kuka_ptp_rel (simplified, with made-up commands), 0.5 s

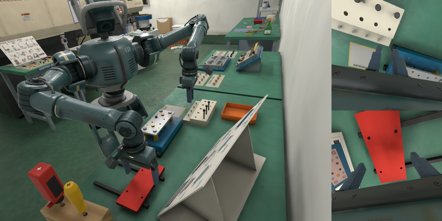R joints 99 32 -113 72 -76 76 -76, 564 -216 65, -1 1 -100, -92 -38 0, 100. L joints 120 44 -120 113 -73 74 90, 415 184 137, 0 -1 -100, 48 -88 1, 23. Torso joints 354. Base. Camera 963 -400 565, -67 53 -52, 65 75 -9

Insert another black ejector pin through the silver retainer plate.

R: PTP_REL {A1 0.11, A2 0.05, A3 0.04, A4 0.02, A5 0.06, A6 0.11, A7 -0.04}
L: PTP_REL {A1 0.20, A2 10.54, A3 -4.29, A4 -6.74, A5 -2.73, A6 2.29, A7 -16.14}
SET_torso({t1 -1.2})
